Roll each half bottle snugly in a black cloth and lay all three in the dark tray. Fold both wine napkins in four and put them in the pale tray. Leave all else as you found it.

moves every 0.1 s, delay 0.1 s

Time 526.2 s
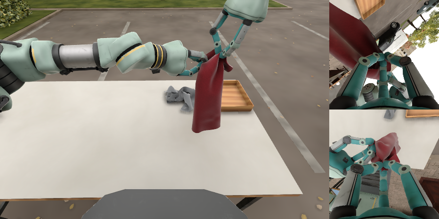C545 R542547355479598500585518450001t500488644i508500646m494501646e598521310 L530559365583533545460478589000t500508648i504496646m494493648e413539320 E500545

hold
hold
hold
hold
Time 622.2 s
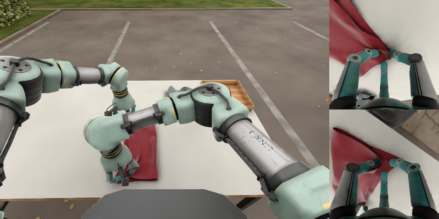C545 R464637310503600500400503500030t500477647i520511647m480511646e530565322 L458637374503600500400503499030t500523647i520488647m480489647e418549322 E500545

R494498499500500501500 L494498499500500501500
R494498499500500502500 L494498499
R494498499 L494497499500500501500
R494498498 L495497498
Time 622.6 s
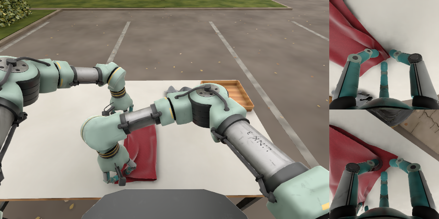C545 R461637310501600500400501500030t500477647i520511647m480511646e529566321 L455637375502600500400502499030t500523647i520488647m480489647e417548322 E500545

R495498498500500501500 L495497498500500501500
R495498498 L495498498
R496498499 L496498499500500501500
R497497499 L497497499
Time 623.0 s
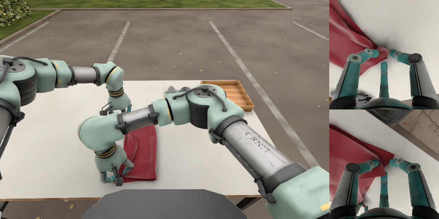C545 R459637310501600500400501500030t500477647i520511647m480511646e527566321 L453636375501600500400501499030t500523647i520488647m480489647e416548321 E500545

R497496499 L497496499
R497495499 L497495498
R497495499 L497495498
R497494499 L497494498
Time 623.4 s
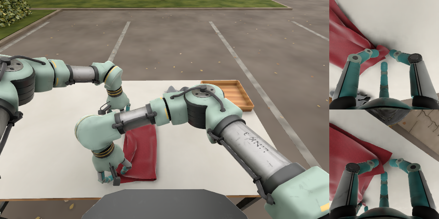C545 R458636310501600500400501500030t500477647i520511647m480511646e526565320 L452635374501600500400501499030t500523647i520488647m480489647e415547321 E500545

R498493499 L497493498
R498492499 L498491499
R498491499 L498491499
R498491499 L498490499
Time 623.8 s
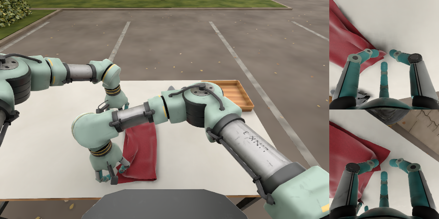C545 R457633310501600500400501500030t500477647i520511647m480511646e525563320 L451633374501600500400501499030t500523647i520488647m480489647e414546320 E500545

R499491499 L499491498
R500492499 L499492498
R500493499 L500493499
L500495499
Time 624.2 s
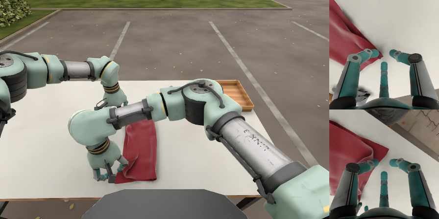C545 R456631310501600500400501500030t500477647i520511647m480511646e524561320 L450631374501600500400501499030t500523647i520488647m480489647e414544320 E500545

hold
hold
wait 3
R505497499500498501500t500497500i503502500m497502500 L501497497501502501500
R509496499500495501500t500489500i510506500m491505500e509504503 L502496495501505501500
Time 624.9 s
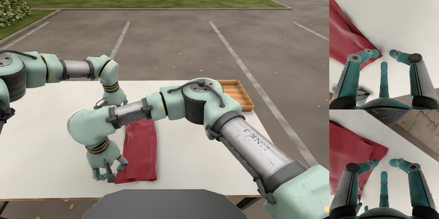C545 R456630310501600500400501500030t500477647i520511647m480512646e525561320 L450630374501600500400501499030t500523647i520488647m480489647e413544320 E500545

R514495499500492500500t500490500i509505500e513505504 L502494492500508500500
R518494499500490500500 L503494489500510500500
R523493499500487500500 L503492486500513500500
R527492499501484500500 L504492483500516500500
